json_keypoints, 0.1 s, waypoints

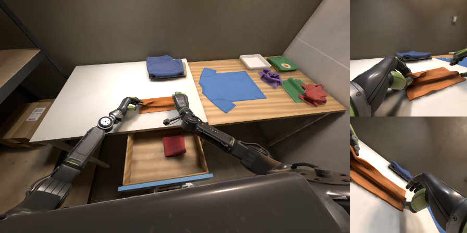R 565 -78 843, 64 6 -77, 76 8 64, 36, tips 15 21 124, 21 72 125, 4 72 126, -12 73 122, -28 75 109. L 580 130 839, 36 -71 -60, -85 1 -52, 0, tips 16 -44 123, 20 -57 125, 5 -54 124, -12 -50 122, -28 -53 110. Base. Head -8 55. Camera 94 -9 1373, 57 -8 -82, -14 -99 0
{"right": {"points": [488.8, -85.3, 934.9, 543.8, -80.1, 824.7, 586.7, -75.5, 860.7], "thumb": [14.6, 21.1, 124.4], "index": [21.1, 72.3, 125.4], "middle": [4.3, 72.3, 125.6], "ring": [-12.4, 73.0, 121.7], "little": [-27.6, 75.1, 109.4]}, "left": {"points": [536.7, 215.5, 911.0, 571.6, 129.9, 833.8, 588.6, 129.7, 844.3], "thumb": [16.2, -43.8, 122.8], "index": [20.4, -57.3, 125.4], "middle": [4.6, -53.9, 124.3], "ring": [-12.4, -50.4, 121.9], "little": [-28.1, -52.9, 109.6]}, "base": [0.0, 0.0, 0.000], "head": [-0.140, 0.959]}

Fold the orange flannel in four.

{"right": {"points": [475.1, -92.9, 946.1, 528.6, -87.8, 834.6, 574.6, -82.9, 873.3], "thumb": [14.6, 19.6, 124.4], "index": [21.1, 74.5, 125.4], "middle": [4.3, 74.5, 125.6], "ring": [-12.4, 74.0, 121.7], "little": [-27.6, 77.3, 109.4]}, "left": {"points": [536.6, 215.4, 911.1, 571.5, 129.8, 834.0, 588.5, 129.6, 844.4], "thumb": [19.1, -67.8, 110.7], "index": [19.8, -40.2, 118.4], "middle": [4.8, -48.3, 121.8], "ring": [-12.4, -51.3, 121.9], "little": [-28.0, -52.8, 109.6]}, "base": [-0.3, -0.4, 0.000], "head": [-0.134, 0.958]}
